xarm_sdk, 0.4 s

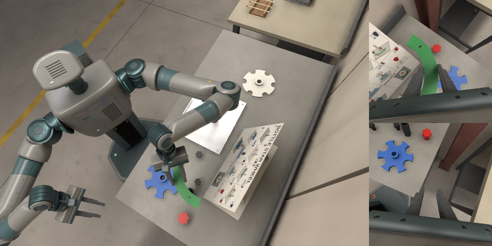R 462 -228 199, 29 25 -92, 65 -76 0, 36. L 570 118 251, 38 -14 -92, -33 -94 0, 40. Base. Camera 786 135 1204, -39 14 -91, 57 82 -12
right.set_servo_cartesian([461.5, -228.4, 199.1, -179.9, -22.8, 40.4])
right.set_gripper_position(239)
left.set_servo_cartesian([570.4, 118.0, 250.6, 179.8, -23.6, -19.2])
left.set_gripper_position(266)
base.move(0.0, 0.0, 0.0)

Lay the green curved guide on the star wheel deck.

right.set_servo_cartesian([460.0, -233.2, 200.4, -180.0, -22.5, 40.1])
left.set_servo_cartesian([527.9, 118.2, 281.3, 179.9, -23.8, -24.9])
left.set_gripper_position(200)
base.move(-0.1, 0.1, 0.0)
